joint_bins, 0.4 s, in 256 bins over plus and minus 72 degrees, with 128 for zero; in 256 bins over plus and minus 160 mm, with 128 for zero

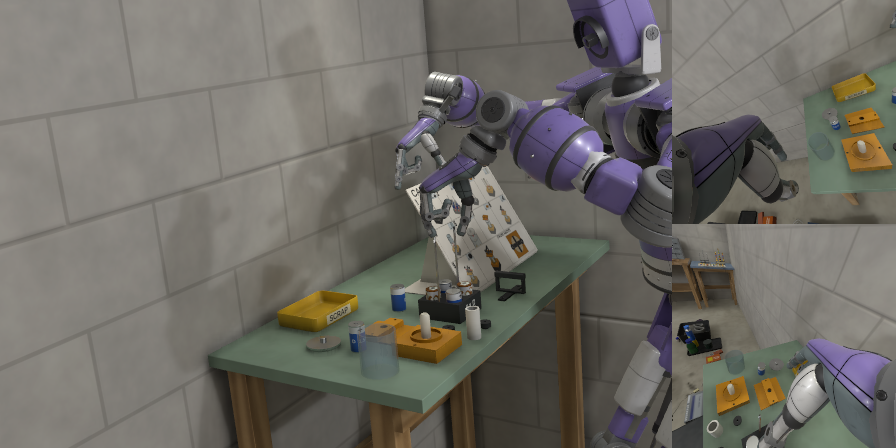R joints 91 67 -52 123 -98 76 -120, 449 -176 318, -9 39 -92, 100 4 -9, 72, tips 15 -12 123, 16 105 124, 6 44 75, -10 40 66. L joints 85 54 -44 116 67 -87 31, 497 191 296, 1 -1 -100, -94 34 -1, 20, tips 15 -23 124, 15 -72 126, 6 -43 74, -10 -41 66. Torso joints 484. Base. Camera 823 1494 643, -10 -97 -23, -99 13 -11

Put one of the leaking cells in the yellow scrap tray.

116 131 124 132 118 116 128 126 128 140 129 128 114 129 128 128 128 128 128 128 128 128 128 128 128 128 128 53 128 128 128 128 128 128 128 128 128 128 128 128 128 128 128 128
